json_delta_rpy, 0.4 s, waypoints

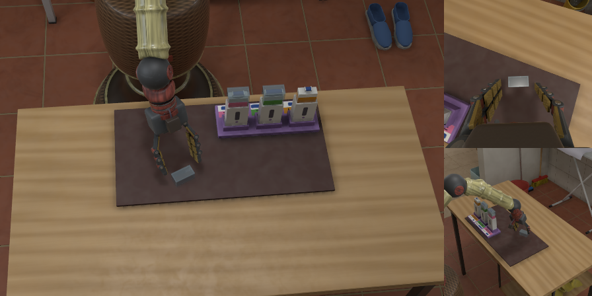R 692 -36 893, 37 13 -92, 31 -95 -1, 80. Camera 1551 -171 2442, -49 14 -86, 21 98 4

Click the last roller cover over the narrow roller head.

{"arm": {"position": {"x": 15.9, "y": 4.5, "z": -31.6}, "rotation": {"roll": -0.3, "pitch": -0.5, "yaw": -0.2}, "grip": 0.36}}
